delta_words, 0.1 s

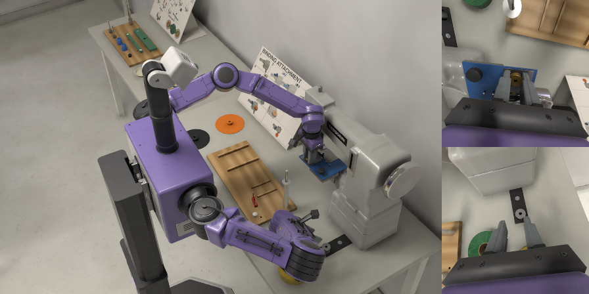R 232 1511 1069, 57 77 30, 46 0 -89, 34. L 246 1413 1360, 0 100 0, -43 0 90, 22. Base. Camera 1627, -4 70 71, 100 6 0

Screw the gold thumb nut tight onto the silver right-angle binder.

R left 1 up 1 L left 1 away 1 cw 5 close 22 B500500500
